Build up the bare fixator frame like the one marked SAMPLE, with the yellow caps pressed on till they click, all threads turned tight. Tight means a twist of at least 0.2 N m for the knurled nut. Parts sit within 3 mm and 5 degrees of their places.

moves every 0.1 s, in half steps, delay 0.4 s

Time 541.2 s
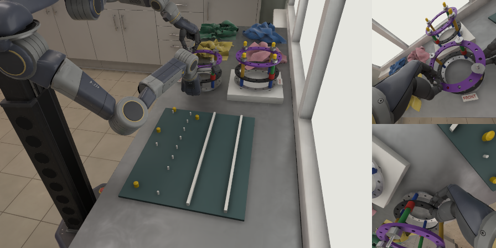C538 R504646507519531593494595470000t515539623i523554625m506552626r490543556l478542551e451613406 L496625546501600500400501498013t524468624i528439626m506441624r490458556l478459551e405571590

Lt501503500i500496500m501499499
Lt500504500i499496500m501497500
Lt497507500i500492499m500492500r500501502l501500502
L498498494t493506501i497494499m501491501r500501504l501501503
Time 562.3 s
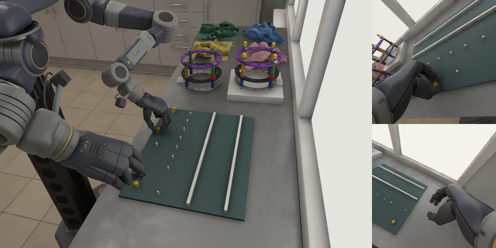C538 R462601344506594534599500483024t515527625i524566625m507567625r490540566l478539560e378604347 L466653441500600500400500499010t515467624i524442626m506442626r490460566l479461559e473587510

Lt501488497r500500497l501500497
Lt501490497l501499497
L499482503t500492498i499504499r500500497e504486498
L499460503r500500497l500500498e506476500
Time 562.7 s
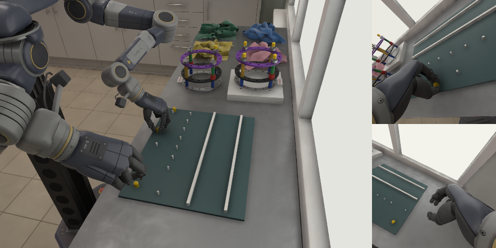C538 R462601344506594534599500483024t515527625i524566625m507567625r490540566l478539560e378604347 L466653442500600500400500499007t515467625i524447626m506444626r490460566l479461559e473587510

L499436507500498500500l500500498e509468505
L503418516r500500497l500500498e509462516
L509422542500498500500e508464544
L518438573500496500500t499490497m500506497r500499497l500499498e504466576
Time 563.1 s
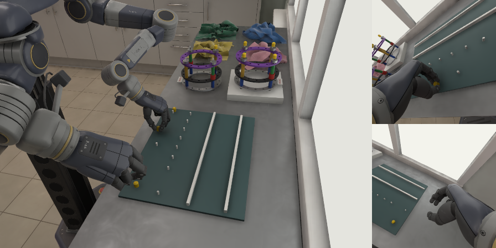C538 R462601344506594534599500483024t515527625i524566625m507567625r490540566l478539560e378604347 L466650442500600500400500499006t516465624i524445626m506444626r490460562l479460556e473586510

L523454590500496500500t500489497i499505498m499507497l500499498e496472599
L526462598500496500500t499490497m499506497e485474608
L526466598500494500500t499491497i499504498r499499498l500499499e476472612
L526468598t499492498i499503499m500505498r499499499l500499499e461474614
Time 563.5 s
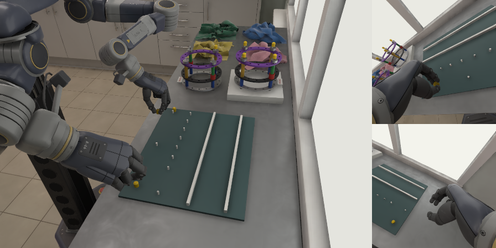C538 R462601344506594534599500483024t515527625i524566625m507567625r490540566l478539560e378604347 L468634448500600500400500498006t516466624i524445626m506444626r491460559l479460554e475578515

L525468596500496500500r499499499e450474617
L526466598500496500500t500491497r500499500e437472612
L524466598500496500500e424476608
Re500498500 L524466598500494500500e414480599
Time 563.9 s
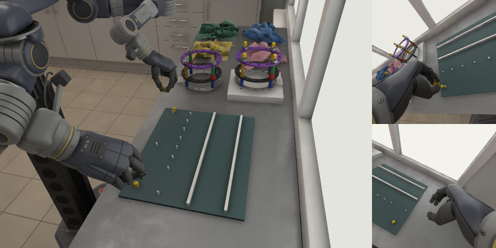C538 R462601345506594534599500483024t515527625i524566625m507567625r490540566l478539560e378604347 L474626469500600500400500494006t515466624i524446625m506444625r490458557l478459552e472572539

L527468599e403486589
L527470599502496499500e400490577
L527472599502494499500e398490567
L527478599500494500500t500490497i499505498m500507497r500499499e399496554
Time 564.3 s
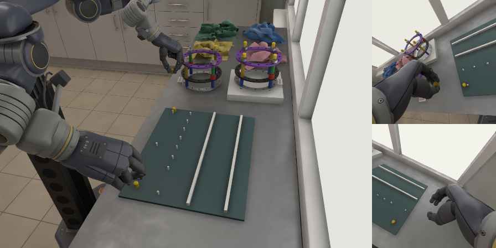C538 R462601344506594534599500483024t515527625i524566625m507567625r490540566l478539560e378604347 L480618490500600499400500491006t515465624i524445626m506444626r490458556l478458551e458566564

L528484601500496500500t499492498i499504499m500506498e402506541
L528490603500496500500t499491497i499504498m500506497e409508532
L525496600500496500500t500490497m500507497
L525498594500496500500t500488496i499505498
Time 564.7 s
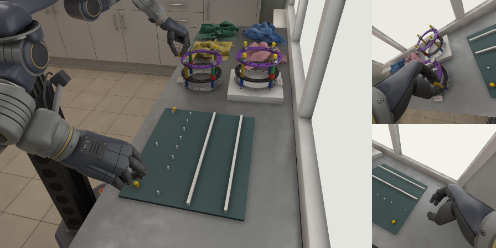C538 R462601345506594534599500483024t515527625i524566625m507567625r490540566l478539560e378604347 L487612511500600500401500487006t515465624i524445626m506444626r490458557l478458551e436563581

L520506578502496499500
L515516561502496499500e471514504
L509524535t500490497i499504499e480510504
L503524516t500492498i499503499m499506497
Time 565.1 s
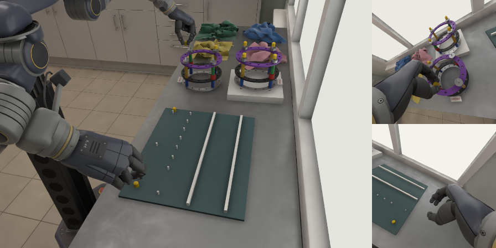C538 R462601345506594534599500483024t515527625i524566625m507567625r490540566l478539560e378604347 L493610533500600500401500484006t515466624i524446625m507444626r490457556l478458551e416565589

L500516504
L498506501
hold
hold
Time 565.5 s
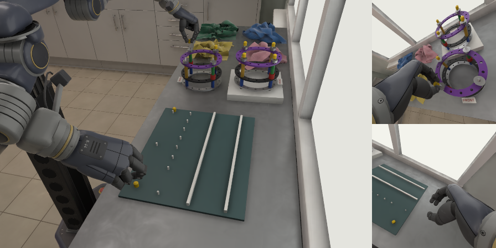C538 R462601345506594534599500483024t515527625i524566625m507567625r490540566l478539560e378604347 L496615545500600500402500483006t515465624i524446625m507444626r490457556l478458551e409568590

hold
L497502499
L497504497499500498500
L498506496
L498506501
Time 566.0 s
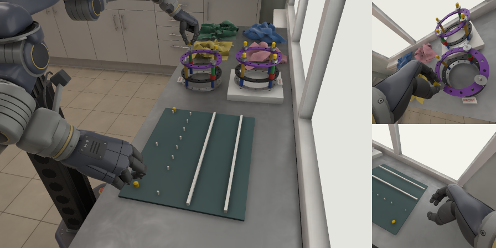C538 R462601345506594534599500483024t515527625i524566625m507567625r490540566l478539560e378604347 L496616545500600500402500482006t515466624i524446625m506444626r490457556l478458551e409570590

L498506501
L498506501
L498508501
L498510501t500490497
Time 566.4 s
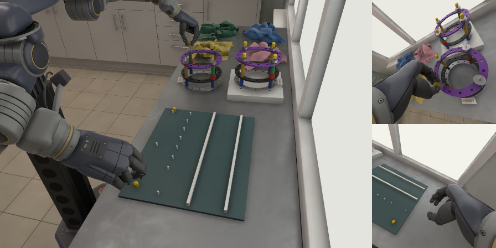C538 R462601345506594534599500483024t515527625i524566625m507567625r490540566l478539560e378604347 L496617544501600500402501482006t515466624i524446625m506444626r490457556l478458551e408571590

L498500501t500488496
Lt500487496i499503499
hold
Li499504498m500507497
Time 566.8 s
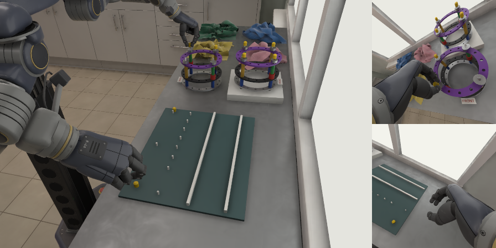C538 R462601345506594534599500483024t515527625i524566625m507567625r490540566l478539560e378604347 L496618544501600500402501482006t515466625i523446625m506445625r490457556l478458551e408572590

Li499505498
hold
Lt499491497i500504499m499506497
L498496501t499492498i500503499
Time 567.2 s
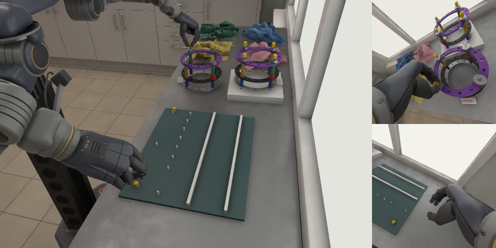C538 R463601345505594534599500483024t515527625i524566625m507567625r490540566l478539560e378604347 L497618544500600500402500482005t515465624i523445625m506444626r490457556l478458551e409572590

L498492501499500503500
Lm500505498
Li499502499
L497502503
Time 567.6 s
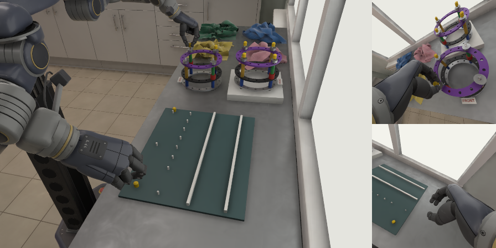C538 R462601345506594534599500483024t515527625i524566625m507567625r490540566l478539560e378604347 L496618544500600500402500482006t515465624i524446625m506444626r490457556l478458551e408572590

L497504503
L498506501
L497508499
L498508501
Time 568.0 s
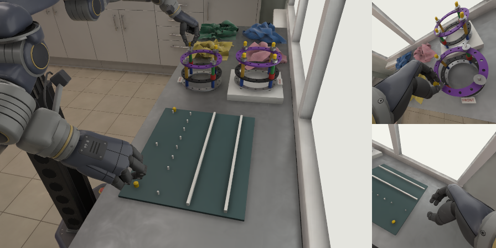C538 R462601345506594534599500483024t515527625i524566625m507567625r490540566l478539560e378604347 L496617544499600500402499482006t515466624i524446625m506444626r490457556l478458551e409571590

L498506501
L498504501
hold
hold
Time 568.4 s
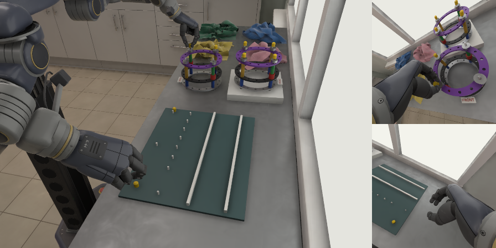C538 R462601345506594534599500483024t515527625i524566625m507567625r490540566l478539560e378604347 L496619545499600499402499482006t515465624i524445625m506444626r490457556l478458551e409572590

Lt500495498i500502499m500504498
Lt500499500i500501500m500501500
Lt500501500i500499500m500499500
Lt500502500i500497500m500497500
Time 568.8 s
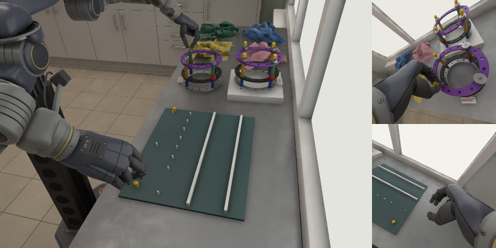C538 R462601345506594534599500483024t515527625i524566625m507567625r490540566l478539560e378604347 L496620545499600499402499482006t515465624i524445625m506444626r490457556l478458551e409573590

Lt500503500i500496500m500496500
Lt500505500i500493500m500493500r500501501l500500501
Lt500506500i500491500m500491499r500503503
Lt500504500m500494499r500501503l501502505
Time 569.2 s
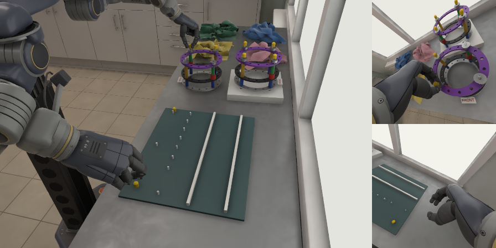C538 R462601345506594534599500483024t515527625i524566625m507567625r490540566l478539560e378604347 L496620545499600500402499482008t515467625i524445625m506443626r490457556l478458551e409573590

Lr500501506l500501503
Lr500501505l501503504
Lr500501503l501502503
L498496501r500500502
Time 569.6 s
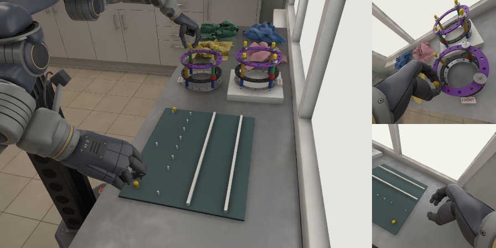C538 R462601345506594534599500483024t515527625i524566625m507567625r490540566l478539560e378604347 L496620545499600500402499482022t515472625i524436625m506435625r490459558l478459552e409573590

L498490501r500500502l500500502
L497476499
L494464492499502498500r500500502
L489460468499504498500l500499501e516472497
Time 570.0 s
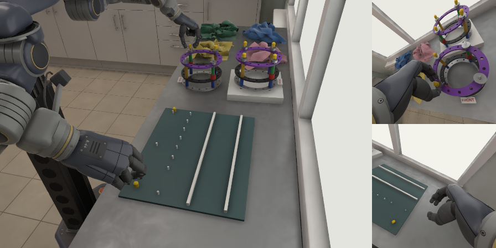C538 R462601345506594534599500483024t515527625i524566625m507567625r490540566l478539560e378604347 L496620545499600499402499482025t515473625i524434625m506433625r490460563l479462557e409573590

L484466442500506500500e533470497
L478488418500506500500e551484493
L475508404500506500500e566496487
L474516402500506500500e576498481
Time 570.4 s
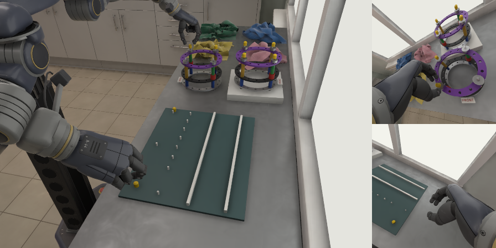C538 R462601345506594534599500483024t515527625i524566625m507567625r490540566l478539560e378604347 L496614543500600499401500483025t515473625i524434625m506433625r490460565l479462559e409571590

L474518402500506500500e586498472
L474518402500506500500e595500462
L473516401500506500500e602504453
L473516401498506501500e602504437
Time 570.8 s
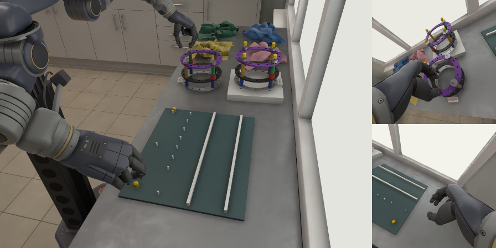C538 R462601345506594534599500483024t515527625i524566625m507567625r490540566l478539560e378604347 L491613524500600500401500488025t515473625i524434625m506433625r490460566l479461559e419566588

L474516402498504501500e601502427
L472516403500504500500
L474516402500506500500
L474518402500506500500e578512393
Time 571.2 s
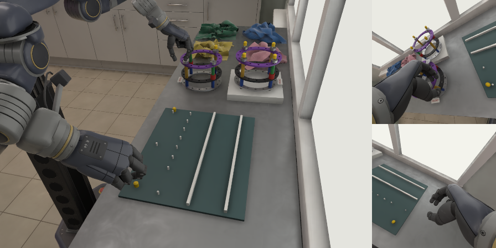C538 R462601345506594534599500483024t515527625i524566625m507567625r490540566l478539560e378604347 L486617502500600500400500492025t515473625i524434625m506433625r490460566l479461559e439566580

L474516402500506500500e568508393
L472516403500506500500e555514388
L472516403500506500500e542516384
L474516402498506501500e530510387
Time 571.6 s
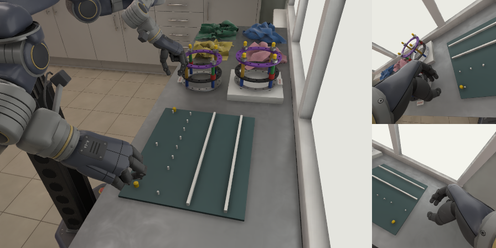C538 R462601344506594534599500483024t515527625i524566625m507567625r490540566l478539560e378604347 L480621481500600500400500496025t515473625i524434625m506433625r490460566l479461559e460568561

L472516403498506501500
L472516403499506498500
L472516403499506498500e502514397
L475516404498506501500e493508401
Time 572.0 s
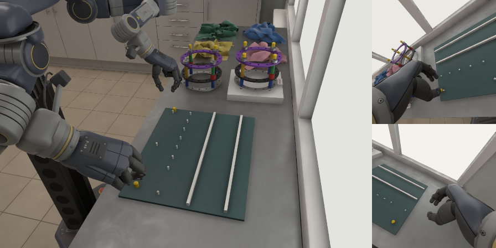C538 R462601344506594534599500483024t515527625i524566625m507567625r490540566l478539560e378604347 L475624459500600500400500500025t515473625i524434625m506433625r490460566l479461559e473571536

L473516405498506501500e486510406
L473516405499506498500e479512405
L475516404499506498500e474508409
L475516404498506501500e470504415
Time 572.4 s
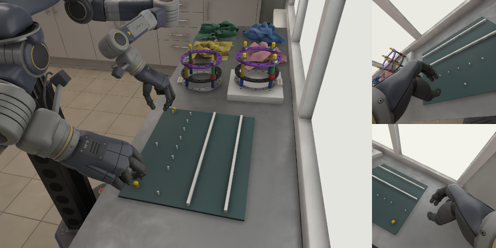C538 R462601344505594534599500483024t515527625i524566625m507567625r490540566l478539560e378604347 L469628437500600500400500504025t515473625i524434625m506433625r490460566l479461559e475574511

L474514402498506501500e461506414
L472514403497506499500e456504417
L474516407497506499500
L475514411
